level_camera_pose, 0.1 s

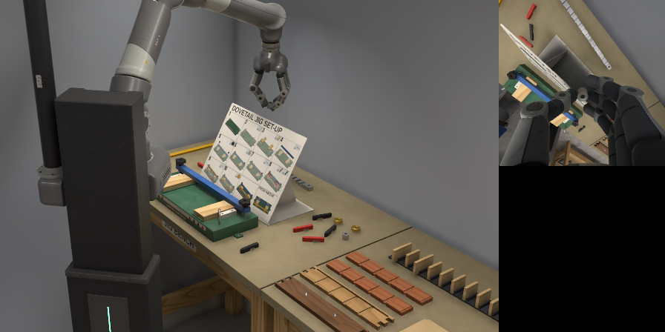R 73 733 2198, 1 100 4, 98 0 -20, 16, tips 0 -19 176, 30 15 177, 0 20 179, -30 14 177. Base. Camera 1053, 0 40 91, 100 0 0
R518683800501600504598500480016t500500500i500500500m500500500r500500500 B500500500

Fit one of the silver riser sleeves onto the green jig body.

R505684799501600503600499507001t500502499i500501500m500495498
